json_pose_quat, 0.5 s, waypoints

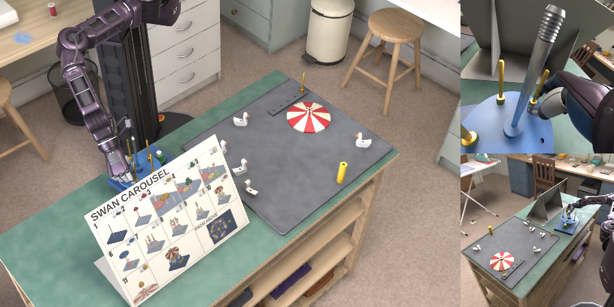R 184 -696 879, 36 12 -93, 42 -91 5, 6, tips 13 27 105, 13 53 105, 5 37 55, -8 35 48, -18 35 44. Base. Camera 709 -1706 2197, -15 66 -74, 97 22 0
{"arm": {"position": [0.184, -0.696, 0.879], "rotation": [0.018, -0.957, -0.216, -0.191], "gripper": 0.006, "thumb": [0.013, 0.027, 0.105], "index": [0.013, 0.053, 0.105], "middle": [0.005, 0.037, 0.055], "ring": [-0.008, 0.035, 0.048], "little": [-0.018, 0.035, 0.044]}, "base": [0.000, 0.000, 0.000]}

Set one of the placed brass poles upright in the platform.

{"arm": {"gripper": 0.017, "thumb": [0.013, 0.018, 0.105], "index": [0.013, 0.060, 0.106], "middle": [0.005, 0.037, 0.061], "ring": [-0.008, 0.034, 0.052], "little": [-0.017, 0.033, 0.049]}}
